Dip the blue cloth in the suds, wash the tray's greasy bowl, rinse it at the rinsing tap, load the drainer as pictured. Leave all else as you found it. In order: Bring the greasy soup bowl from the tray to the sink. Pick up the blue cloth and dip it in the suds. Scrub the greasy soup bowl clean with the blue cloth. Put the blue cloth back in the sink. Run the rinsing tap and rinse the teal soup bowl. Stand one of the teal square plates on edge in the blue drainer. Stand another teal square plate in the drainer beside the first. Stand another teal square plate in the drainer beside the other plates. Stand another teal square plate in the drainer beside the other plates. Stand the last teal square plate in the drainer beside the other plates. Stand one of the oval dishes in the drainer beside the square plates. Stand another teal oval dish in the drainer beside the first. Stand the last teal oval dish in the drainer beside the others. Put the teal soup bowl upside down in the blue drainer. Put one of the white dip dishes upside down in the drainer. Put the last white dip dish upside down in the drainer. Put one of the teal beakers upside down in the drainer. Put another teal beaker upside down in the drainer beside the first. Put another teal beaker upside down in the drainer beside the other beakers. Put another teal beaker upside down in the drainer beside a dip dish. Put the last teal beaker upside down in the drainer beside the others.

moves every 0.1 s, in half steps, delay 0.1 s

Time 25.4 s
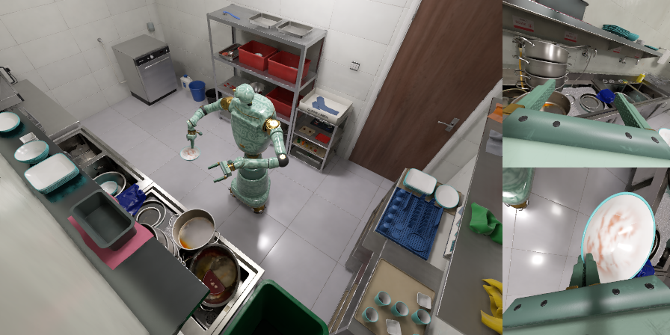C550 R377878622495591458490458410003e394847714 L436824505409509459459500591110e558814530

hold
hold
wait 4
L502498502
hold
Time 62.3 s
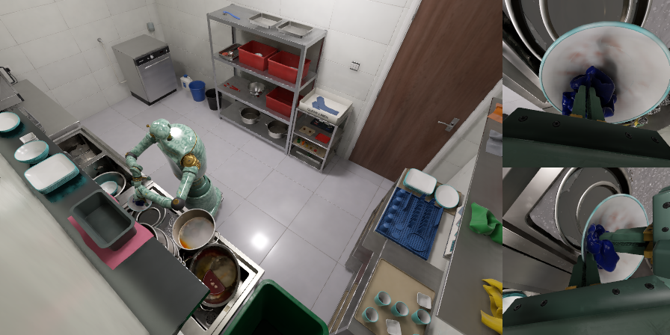C550 R283902517493589454538460417004e250881598 L288907507464590524413477457005e375859470

hold
L491496504
hold
hold
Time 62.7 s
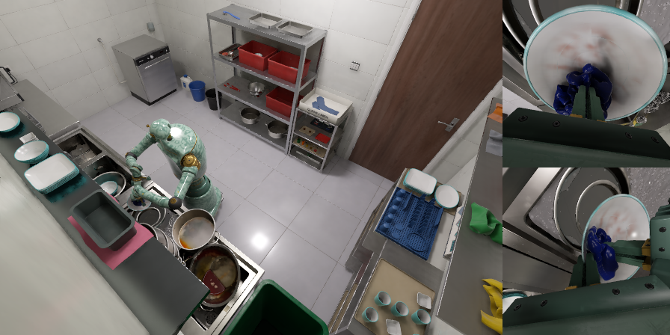C550 R283902516492588454538460417003e250881598 L286906506464590524413477457005e374858471

hold
L482488488
L471476471
L477476456
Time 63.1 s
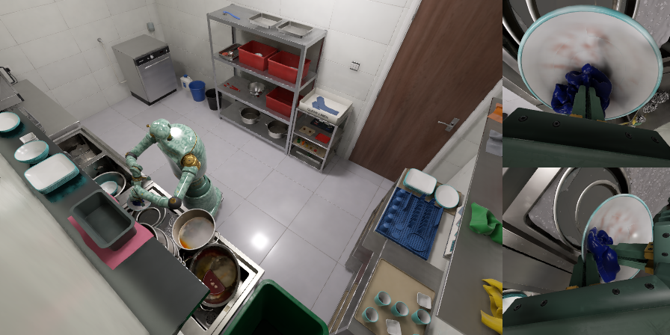C550 R283902516493588453537459417003e251881598 L283903503464590525413477457005e373857471

L491480447
L510486445
L527492451
L541500460
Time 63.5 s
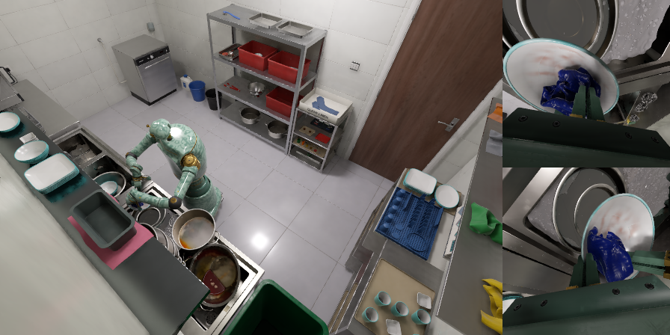C550 R284902516495588453538458418003e251881598 L285901493463590524413476456005e377856469

L551508472
L554512487
L554514504
L548512523
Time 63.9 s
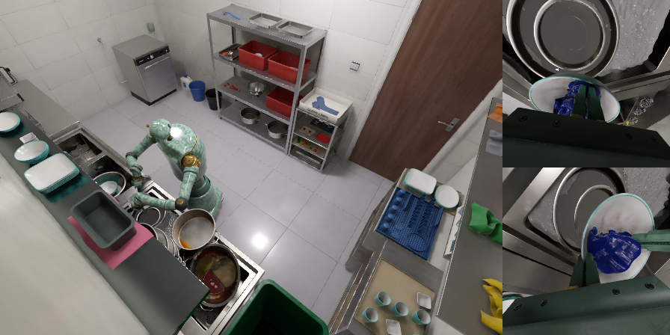C550 R284902516495588453538458418003e251881598 L296904490463590524413476456005e388857468

L539512539
L524510550
L513508556
L496508556
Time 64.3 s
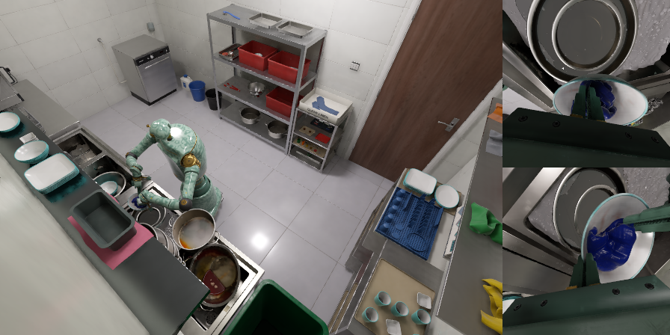C550 R284902516495588453538458418003e251881598 L301906499463590524413476456005e392858468

L482508553
L466506542
L453506527
L446502513
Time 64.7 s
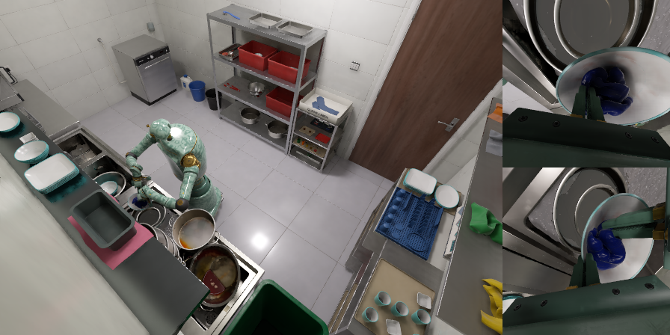C550 R284902516494588453538459417003e251881598 L295908508464590524413477456005e383860469

L443494500
L447482489
L451470481
L459464471
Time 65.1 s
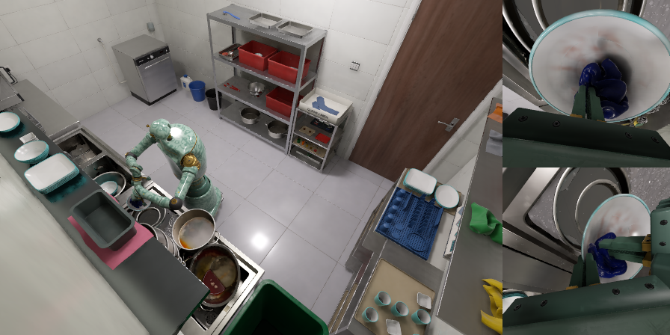C550 R283902516492588453537459417003e250881598 L285905506464590524413477457005e374859471

L469462463
L483464453
L497466448
L514476446
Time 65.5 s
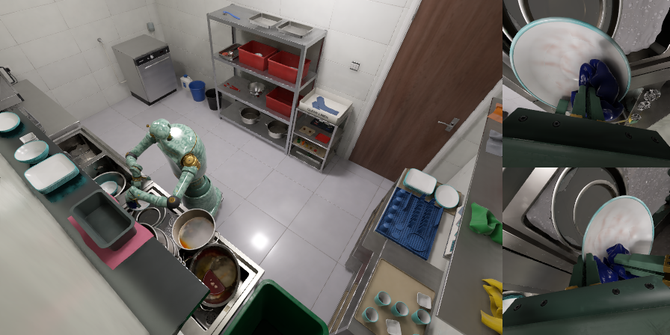C550 R283901516493588452537458417003e251881598 L282898497464590525413477457005e372855470

L527486449
L541496454
L551504464
L556510479
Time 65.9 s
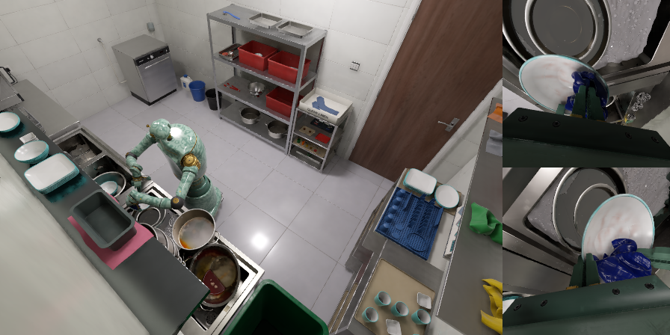C550 R284902516495588453538458418003e251881598 L289897488463590524413476456005e381855468

L557512492
L556514508
L550512523
L543512538
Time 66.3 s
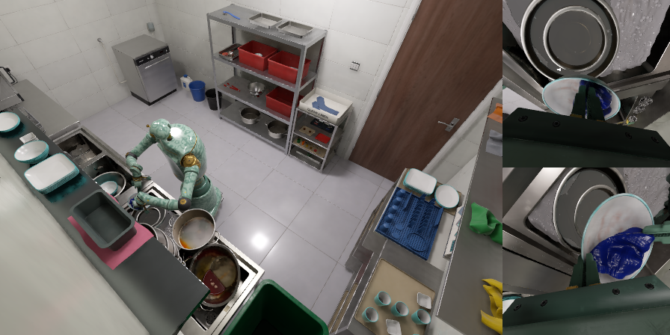C550 R284902516495588453538458418003e251881598 L301900489463590524413476456005e393856467

L532510550e522496501
L517508555
L506510557
L491514553
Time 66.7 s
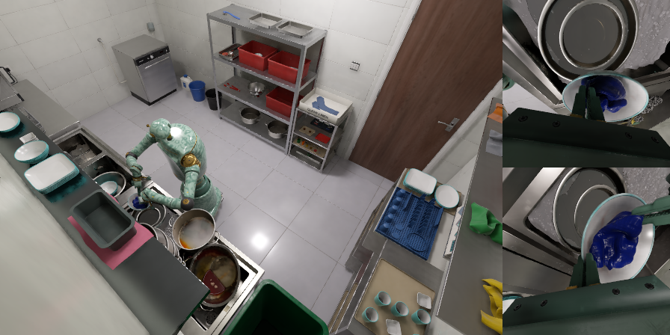C550 R284902516495588453539458418003e251881598 L305902500463590524413476456005e395856468

L475516548
L461518539500502500500
L451516526
L446512513
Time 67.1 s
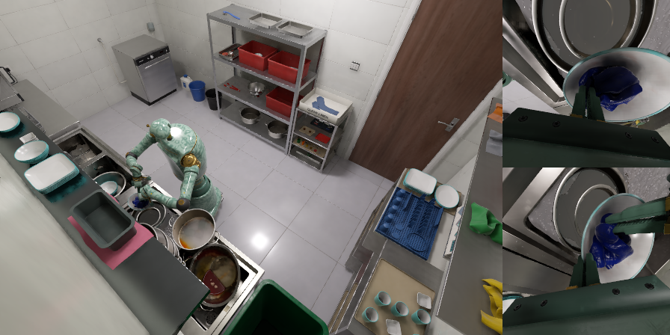C550 R284902516494588453538458418003e251881598 L297906508464590524413477457005e385859469

L446508505
L465504501
hold
L498500502
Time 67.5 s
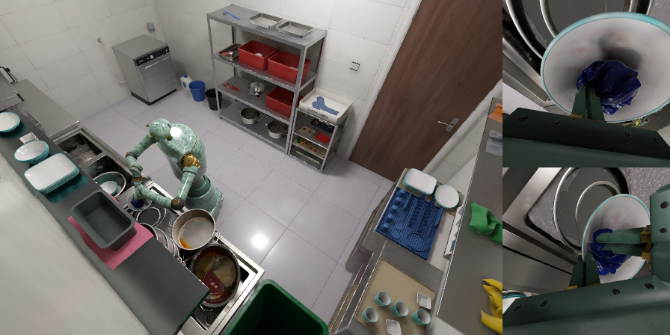C550 R283902516493588454538459417003e251881598 L290907509464590524413477457005e378860470

hold
hold
L479494493
L461486483
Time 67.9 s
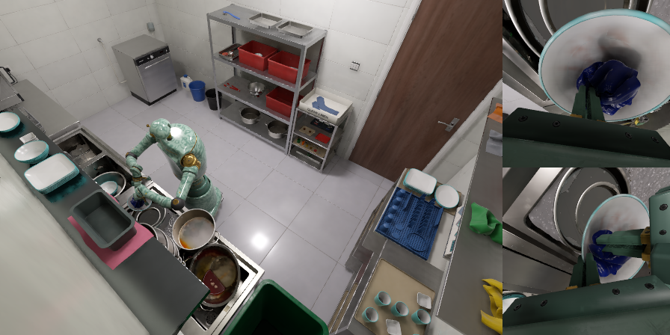C550 R283902516493588454537459417003e251881598 L288906508464590525413477457005e377860470

L454474474
L462466467
L474462458
L484462452
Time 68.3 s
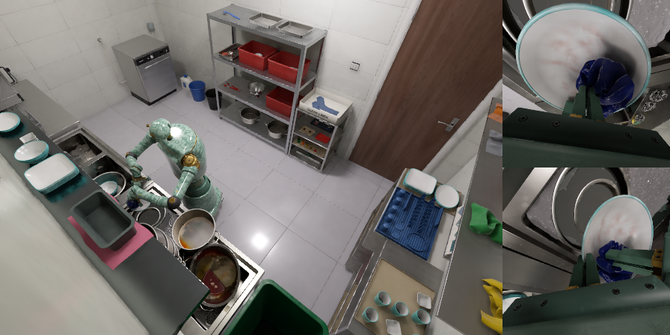C550 R283902516492588453537458417003e251881598 L282901502465590525412478457005e372856471

L499468447
L514474446
L527484449
L539494451
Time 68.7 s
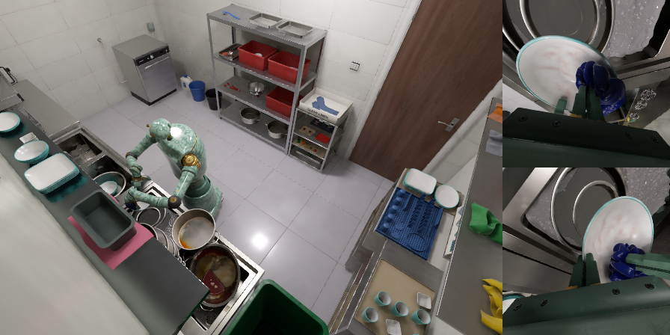C550 R284902516494588453537458417003e251881598 L285896492464590526412477458005e376854470

R509498506 L549506461
L555512471
L558514486
L556516504
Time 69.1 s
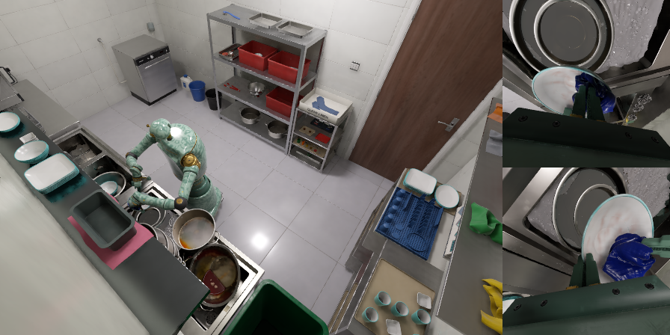C550 R284902516495588453538458418003e251881598 L295898487463590525413476457005e387855468

L550516523
L543514538
L530512549
L519510555
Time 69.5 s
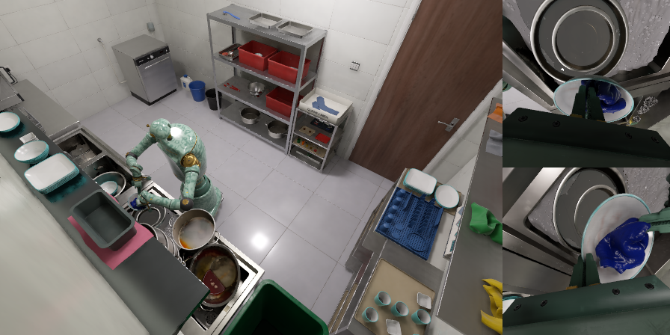C550 R285902516495588453538458418003e251881598 L304902496463590524413476457005e395857468

L504510558
L490512557
L475514550
L463514539
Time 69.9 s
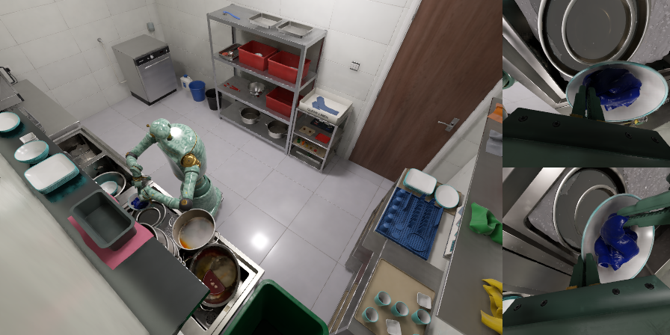C550 R284902516495588453538458418003e251881598 L301905507464590524413476457005e390859468

L452514524
L446512511
L443506498
L443498488
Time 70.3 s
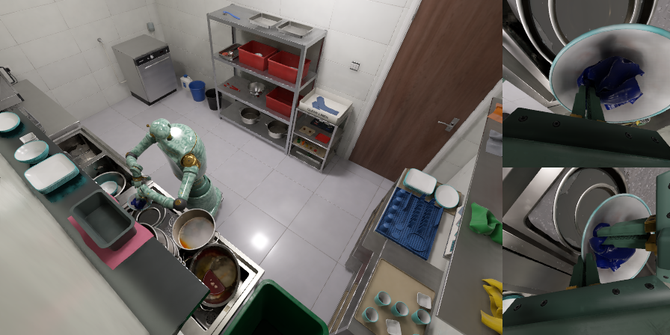C550 R284902516494588453538459417003e251881598 L291907508464590525413477457005e379861470

L450488477
L456478468
L470474461
L482472451
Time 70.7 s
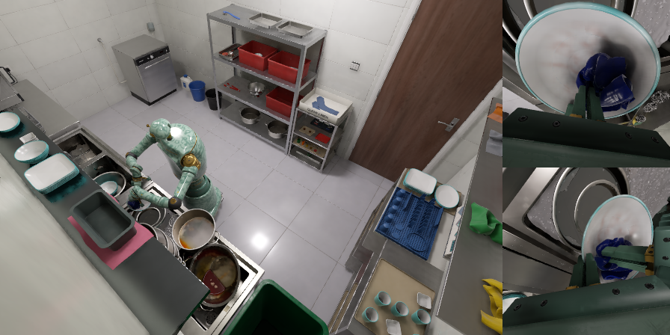C550 R283902516493588453537459417003e251881598 L282903502464590525412477457005e372859472

L501480447
L516488444
L532496447
L545504454
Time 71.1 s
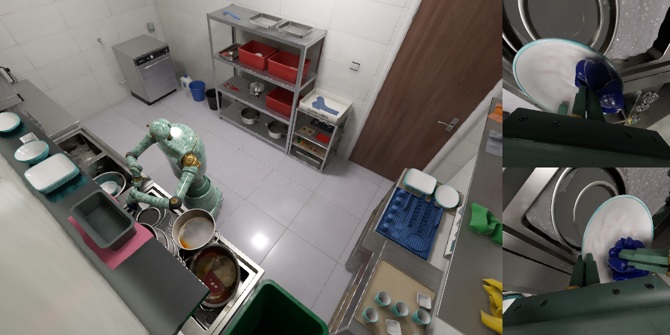C550 R284902515494588453537458417003e251881598 L285901494464590526412477458005e377858470

L552512466
L556516479
L556518498
L550518513
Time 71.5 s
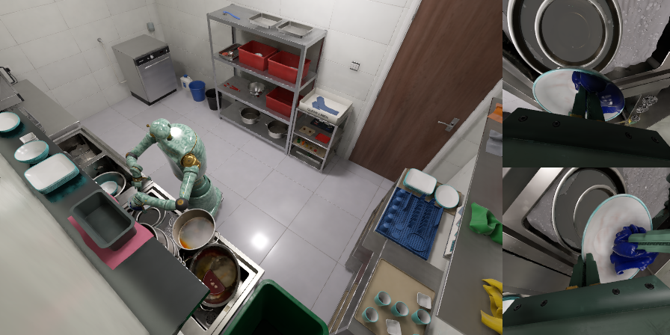C550 R285902515495588453539458418003e251881598 L296903491463589526413476457005e388859468

L540516531
L527514545
L511512554
L496510556
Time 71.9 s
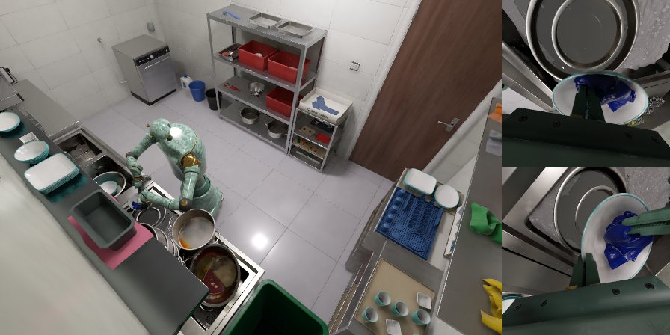C550 R285902516495589454539459418003e251881598 L301906500463590524413476457005e391860469

L478508553
L464504541
L452502522
L448498505
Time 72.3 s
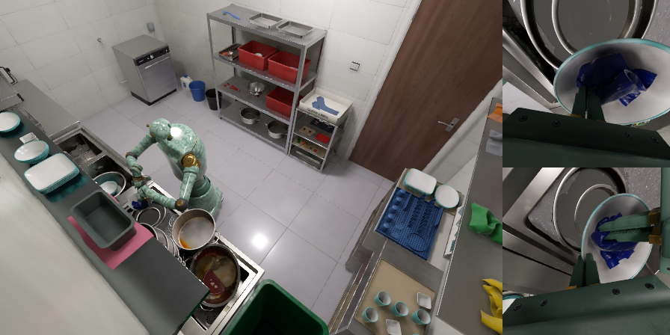C550 R284902516494588453538458418003e251881598 L294907508464590524413477457005e382862470

L447492489
L453490480
L472492486
L489496494
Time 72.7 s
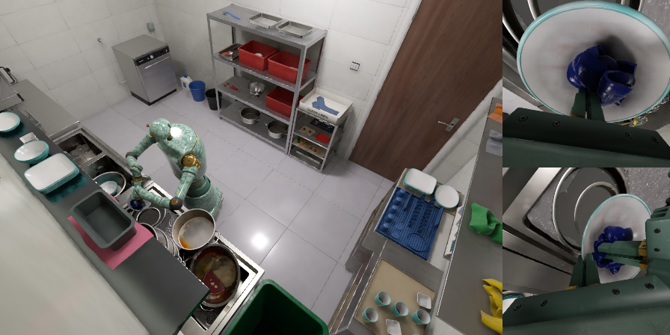C550 R284902516493588453537459417003e251881598 L285906506464590525413477457005e374861472

L497498497
hold
hold
L491492478
L487486456
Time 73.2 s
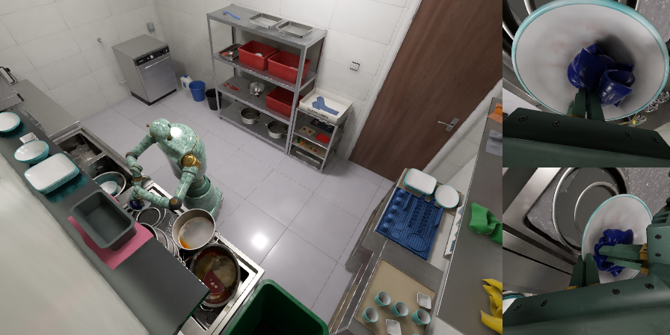C550 R284902516493588453537459417003e251881598 L284905504464590525413477457005e373861472

L495486446
L510490443
L528498447
L543504454
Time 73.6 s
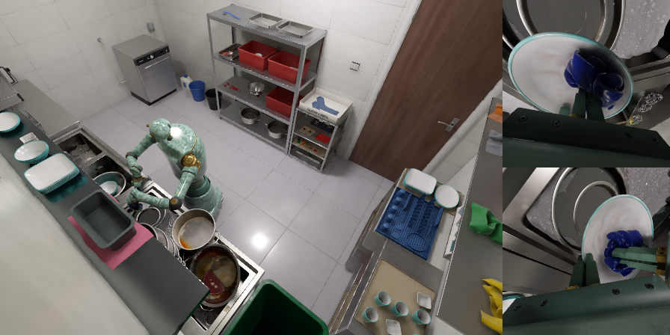C550 R284902515493588453537458417003e251881598 L284903496464590526412477458005e377860470

L552512468
L554516485
L550518505e549498492
L544518522
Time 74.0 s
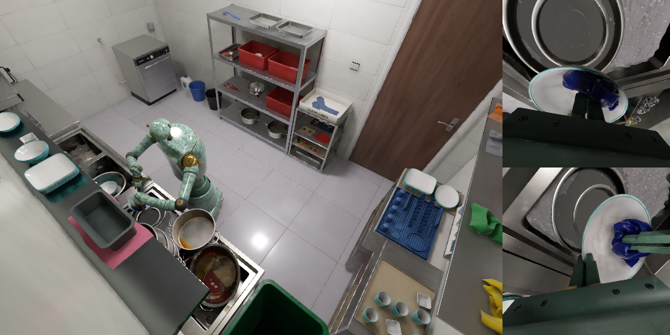C550 R285902515495588453539458418003e251881598 L294905493463589526413476458005e387860469

L529514537
L514512548
L491510549
L472506543
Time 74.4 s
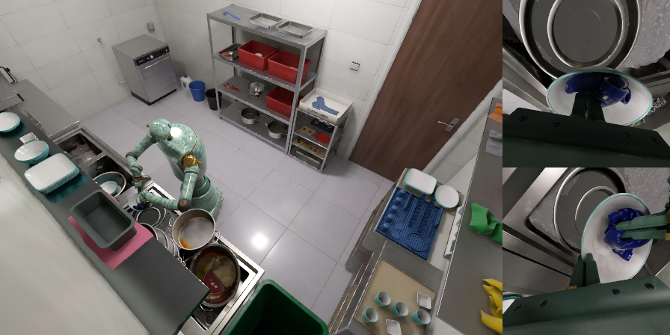C550 R285902516495588454539459418003e251881598 L298908501463590524413476457005e387861469

L460500526
L453494508
L456488486
L466486466
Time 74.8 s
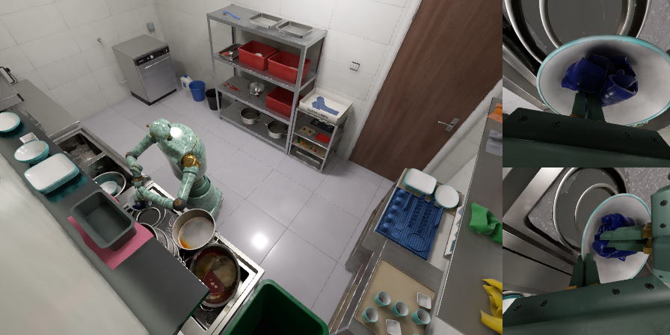C550 R284902516494588453538459417003e251881598 L289908505464590525413477457005e378861471

L485488454
L507494450
L527502461
L540508476
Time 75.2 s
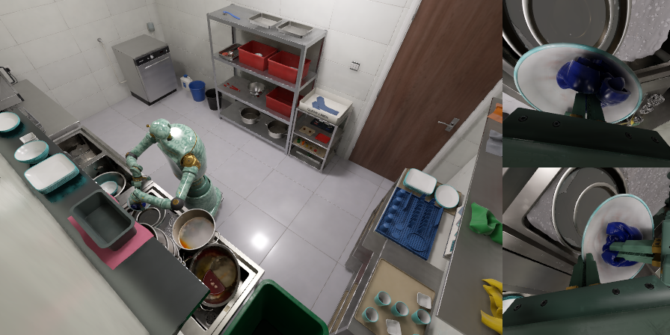C550 R284902516494588453538458417003e251881598 L288906496463590526413476457005e380861470

L539512498
L531514519
L513508523
L496498520
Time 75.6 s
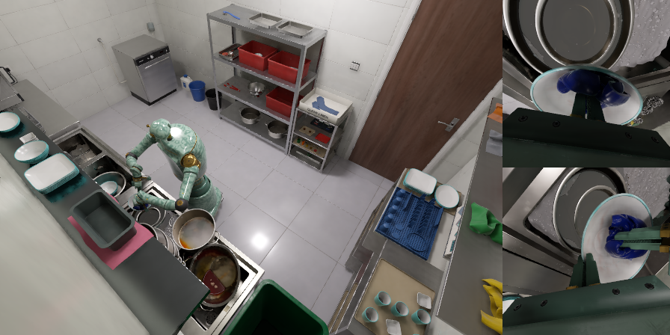C550 R285902516495588453539459418003e251881598 L294908498463590525413476457005e385862469

L489478506
L491456492
L503434486
L511422488
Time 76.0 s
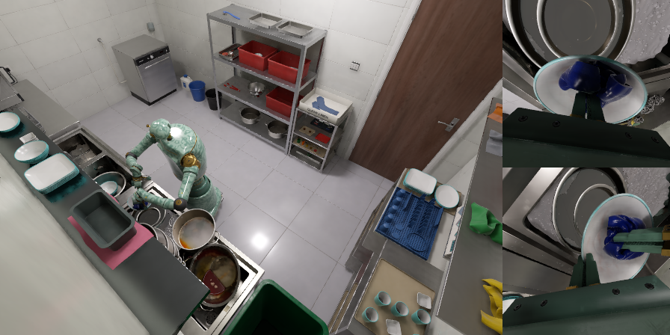C550 R284901516495588452538458418003e251881598 L292902498463590524413476457005e383857469

L517410489
L519402488
L521396486
L524392485
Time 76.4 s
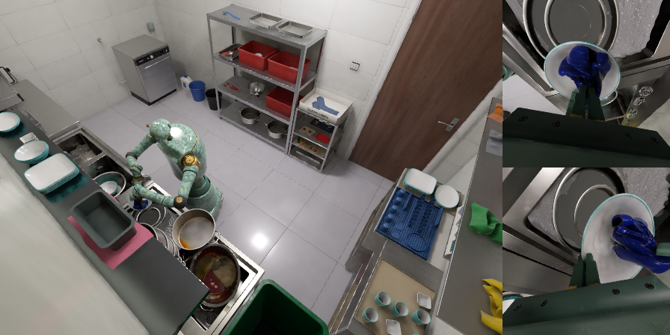C550 R284902516495588453538458418003e251881598 L295882495463590524413476457005e385846467

L523392487
L521400488
L515424489
L510450492
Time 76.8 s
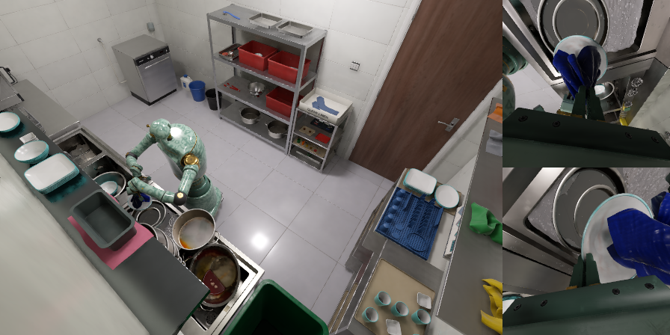C550 R284901516495588452538458418003e251881598 L300860491463590524413476457005e387835467

L507474497
hold
hold
hold
